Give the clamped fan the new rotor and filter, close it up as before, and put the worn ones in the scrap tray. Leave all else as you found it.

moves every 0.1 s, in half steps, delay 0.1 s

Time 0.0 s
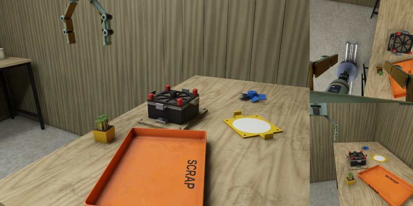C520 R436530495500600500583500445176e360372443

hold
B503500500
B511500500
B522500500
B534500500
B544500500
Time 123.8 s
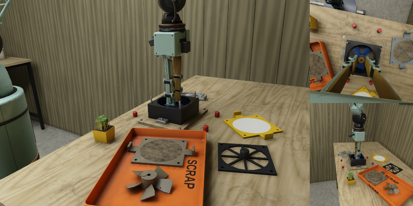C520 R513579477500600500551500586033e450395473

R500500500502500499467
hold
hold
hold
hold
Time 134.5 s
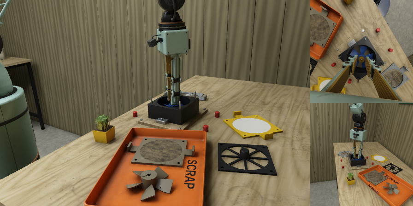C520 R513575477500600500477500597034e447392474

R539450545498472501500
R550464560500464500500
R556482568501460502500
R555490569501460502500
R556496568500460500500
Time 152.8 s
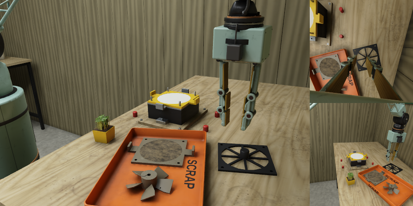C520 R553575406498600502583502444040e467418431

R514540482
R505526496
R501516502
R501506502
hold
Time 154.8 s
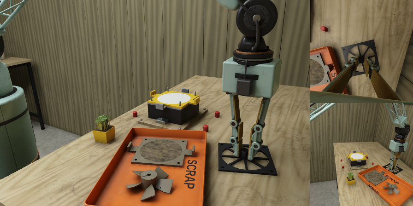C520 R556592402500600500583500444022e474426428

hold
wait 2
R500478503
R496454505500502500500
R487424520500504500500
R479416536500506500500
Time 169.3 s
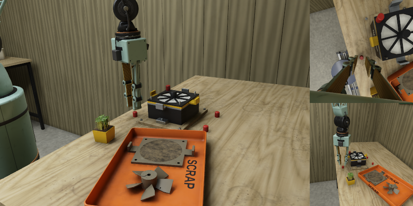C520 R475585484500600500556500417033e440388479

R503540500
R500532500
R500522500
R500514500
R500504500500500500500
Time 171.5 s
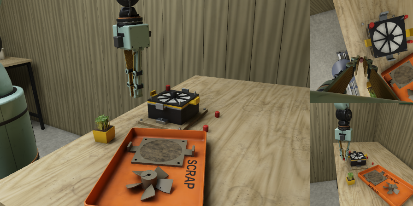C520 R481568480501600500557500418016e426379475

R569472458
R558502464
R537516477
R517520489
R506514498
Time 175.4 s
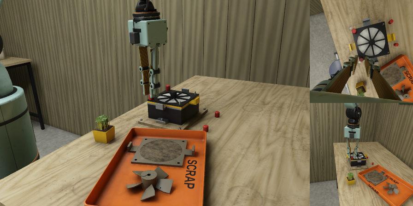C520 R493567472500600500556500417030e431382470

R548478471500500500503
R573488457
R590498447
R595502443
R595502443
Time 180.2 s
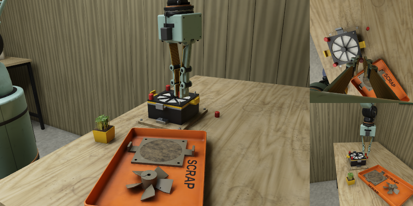C520 R517567456501600499556499417016e444390461

hold
R500502500
hold
R500502500
hold
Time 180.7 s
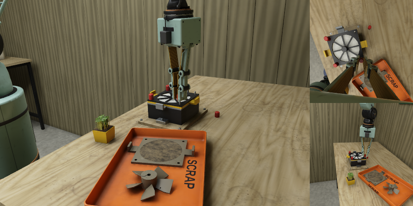C520 R517568456500600500556500417016e444391461

hold
hold
R502504499
R502508499
R502510499
R500510500
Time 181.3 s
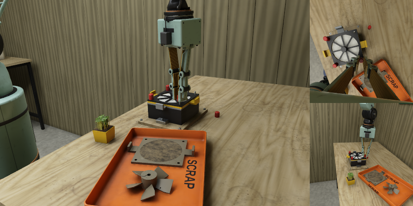C520 R517569456500600500556500417016e446391461

hold
hold
hold
hold
R500512500
R500522500
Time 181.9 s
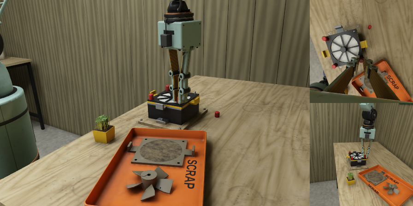C520 R517570456500600500556500417016e447392461

R500522500
R500516500
hold
hold
R500506500
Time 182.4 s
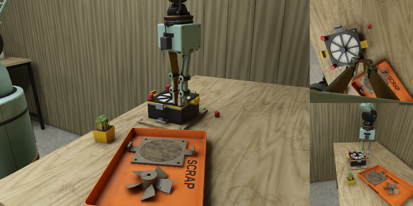C520 R517572456500600500556500417016e447393461

R500496500
R500494500
hold
hold
R500494500500500500514
hold
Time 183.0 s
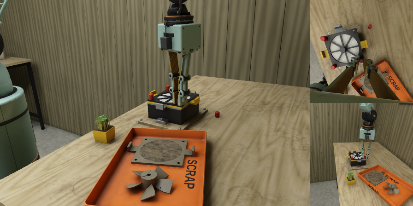C520 R517572456500600500556500417016e447393461

hold
hold
hold
hold
R500492500
R500476500
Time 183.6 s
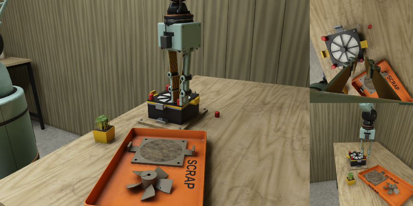C520 R517571456500600500556500417030e446392461

R508462504
R523458510
R548466524500500500503
R572480536
R591498547
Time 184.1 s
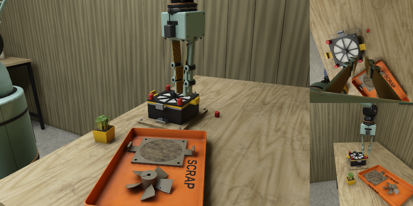C520 R524562460500600500556500417031e445391464

R598514549
R593528547
R587546542
R572566536
R552578526
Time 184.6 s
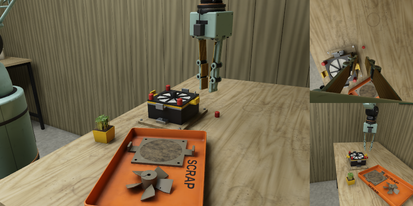C520 R547569471498600500556501417033e463407470

R530574513
R512558506
R502538503
R500522500
R500512500
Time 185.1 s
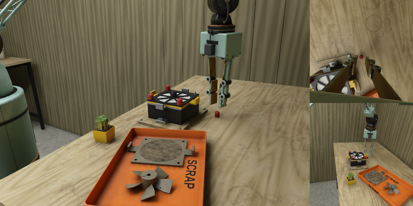C520 R553583474499600500556500417033e471415472

hold
hold
hold
R500518500
R500534500
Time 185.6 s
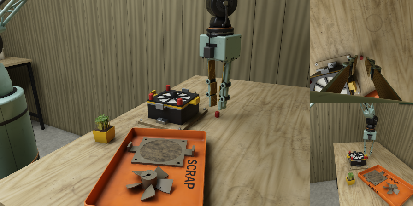C520 R553584474500600500556500417033e471416472

R500540500
R497532500
R500520500
R500514500
R500506500
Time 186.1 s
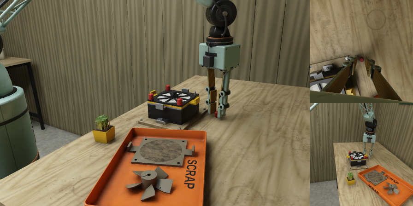C520 R553593474500600500556500417033e475420472

hold
hold
R500500500500500500467
hold
hold
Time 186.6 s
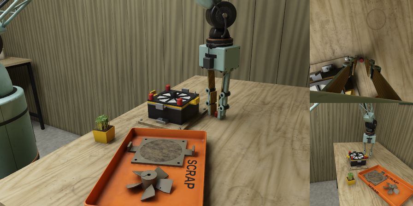C520 R553593474500600500556500417020e475420472

hold
hold
hold
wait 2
R500478500
R498450501
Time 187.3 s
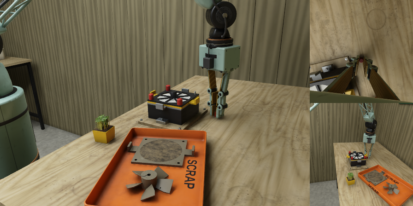C520 R553592474500600500556500417016e474419472

R492418503
R486402505
R467398510
R449408516
R431440525
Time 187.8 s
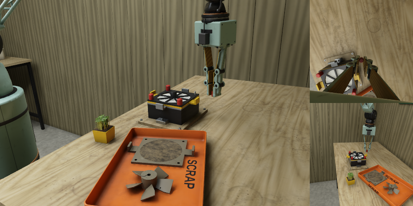C520 R546568476502600500556499417016e459403472

R425472527
R439502522
R458516511
R482522506
R494516502
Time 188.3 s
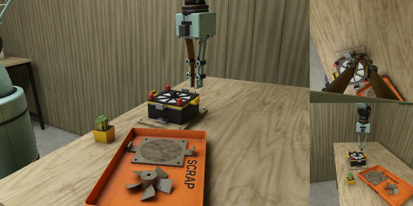C520 R533567481501600500556499417016e452397475

R500508500
hold
hold
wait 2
R500506500
R499510498
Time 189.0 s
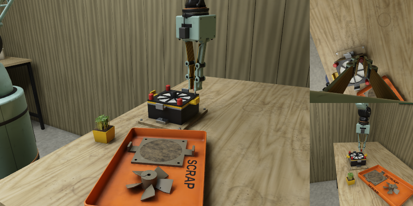C520 R533568481500600500556500417016e453397475

R499512498
R498508501
R500506500
hold
R500500500
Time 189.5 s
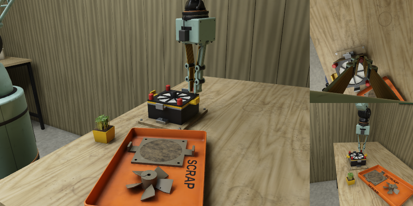C520 R533570481500600500556500417016e454398475

hold
R500502500
R500512500
R500520500
R500520500
R500518500
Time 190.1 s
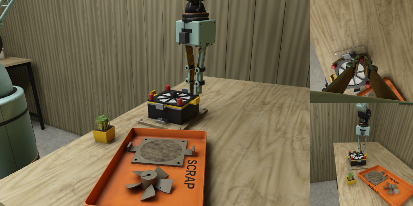C520 R533572481500600500556500417016e455399475

hold
hold
R500508500
R500498500
R500496500
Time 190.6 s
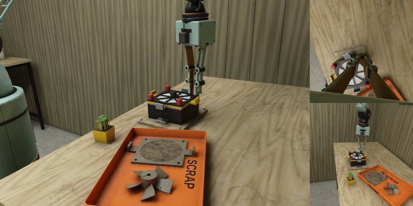C520 R533572481500600500556500417016e455399475

hold
hold
R500496500500500500514
hold
hold
hold
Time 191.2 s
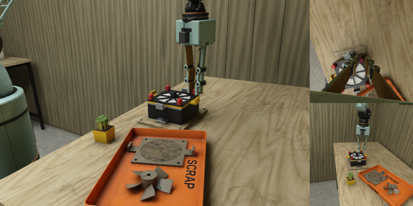C520 R533571481500600500556500417030e455399475

R500492500
R500476500
R500464500
R498466501
R496458501
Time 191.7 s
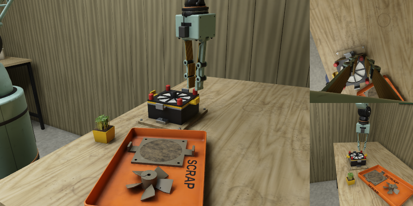C520 R533566481500600500556500417030e451396475

R493438500
R484416499
R476406501
R468404501500500503540
R467410503500500503540
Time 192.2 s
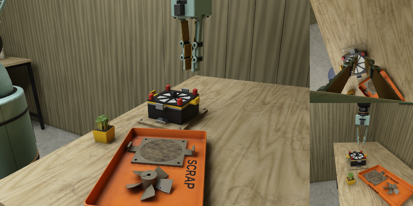C520 R528544481501600500556499417031e436385474

R472428503500500503540
R480450503500500503540
R490470500500500503540
R494484499500500503540
hold
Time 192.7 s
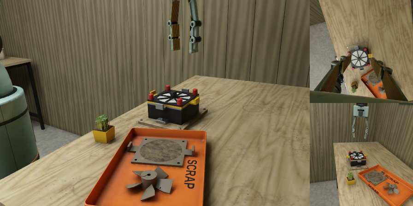C520 R523532481500600500556500417099e427379474

R500498500
hold
hold
hold
hold
